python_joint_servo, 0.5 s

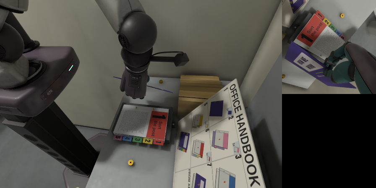R joints -40 42 -48 114 47 62 54, 407 93 229, -17 74 -65, -16 -67 -73, 0, tips 15 40 124, 23 53 125, 7 52 125, -10 43 56, -22 42 51. Torso joints 805. Base. Camera 535 -267 586, -25 64 -72, 97 22 -13
arm.servo_j([-0.703, 0.742, -0.834, 1.981, 0.826, 1.083, 0.949])
arm.gripper.move(0.000)
arm.move_thumb(0.015, 0.040, 0.124)
arm.move_index(0.023, 0.053, 0.125)
arm.move_middle(0.007, 0.052, 0.125)
arm.move_ring(-0.010, 0.043, 0.056)
arm.move_little(-0.022, 0.042, 0.051)
torso.move(0.805)
base.move(0.000, 0.000, 0.000)

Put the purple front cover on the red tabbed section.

arm.servo_j([-0.102, 0.977, -0.562, 2.035, 1.236, 1.092, 0.171])
arm.move_thumb(0.016, 0.054, 0.119)
arm.move_index(0.023, 0.047, 0.122)
arm.move_middle(0.006, 0.045, 0.121)
arm.move_ring(-0.010, 0.044, 0.055)
arm.move_little(-0.021, 0.042, 0.051)
